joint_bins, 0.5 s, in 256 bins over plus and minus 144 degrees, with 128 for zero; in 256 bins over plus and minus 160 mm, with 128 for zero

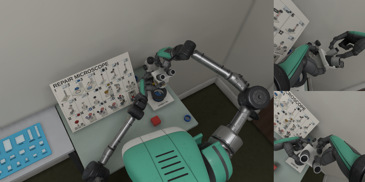R joints 145 70 -112 104 95 -71 22, 546 -302 283, -1 -1 -100, 98 20 -1, 30, tips 15 25 124, 24 69 125, 7 70 125, -10 40 60, -21 39 55. L joints 55 -1 -58 89 2 -26 122, 535 -281 213, 3 -100 -1, -100 -3 0, 52, tips 16 -13 124, 23 -80 125, 6 -81 126, -10 -43 56, -22 -42 51. Torso joints 177. Base. Camera -44 184 1229, 47 -27 -84, -48 -88 2

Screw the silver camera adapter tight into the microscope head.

116 119 136 104 159 114 63 82 128 128 128 128 128 128 128 128 128 128 127 129 128 128 131 128 128 128 128 128 128 128 100 128 128 128 128 128 128 128 128 128 128 128 128 128 128 128 128 128 128 128
